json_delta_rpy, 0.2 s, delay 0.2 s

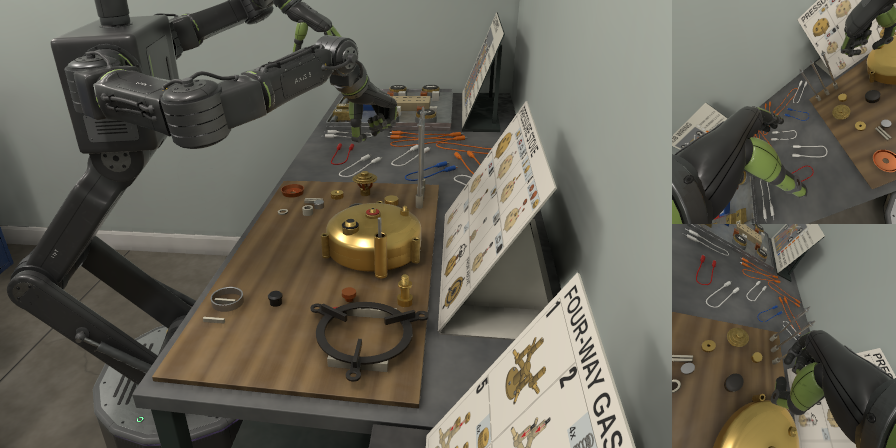R 551 -154 195, 1 0 -100, 67 74 1, 11, tips 18 28 107, 17 66 108, 6 43 74, -10 40 66, -22 39 60. L 442 138 302, 0 0 -100, -98 20 0, 96, tips 15 12 123, 21 -106 124, 4 -106 125, -13 -107 122, -28 -104 102. Base. Camera 492 -1297 601, -2 89 -46, 100 -1 -5

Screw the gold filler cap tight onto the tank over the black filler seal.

{"right": {"position": {"x": 18.1, "y": 24.3, "z": -12.4}, "rotation": {"roll": -0.1, "pitch": 0.4, "yaw": 6.6}}, "left": {"position": {"x": 0.1, "y": 0.6, "z": -0.1}}}
